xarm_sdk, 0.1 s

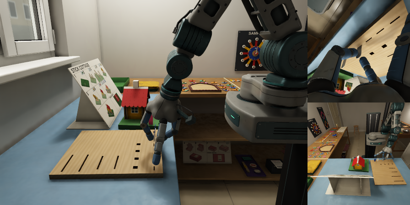R 422 116 65, 26 -20 -94, 96 9 25, 12, tips 0 -16 158, 124 0 138, 0 16 157, -124 0 138. Base. Camera 376 774 382, 8 -95 -29, -100 -8 -1
arm.set_servo_cartesian([422.4, 115.9, 64.7, 165.0, 12.7, 91.7])
arm.set_gripper_position(66)
arm.move_thumb(0.0, -15.8, 157.7)
arm.move_index(124.0, 0.0, 138.2)
arm.move_middle(0.0, 15.6, 157.5)
arm.move_ring(-124.0, 0.0, 138.1)
base.move(0.0, 0.0, 0.0)

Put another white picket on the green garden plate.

arm.set_servo_cartesian([423.0, 115.6, 60.8, 165.0, 12.7, 91.8])
arm.move_thumb(0.0, -15.6, 157.6)
arm.move_index(123.3, 0.0, 138.9)
arm.move_middle(0.0, 16.2, 157.9)
arm.move_ring(-123.5, 0.0, 138.8)
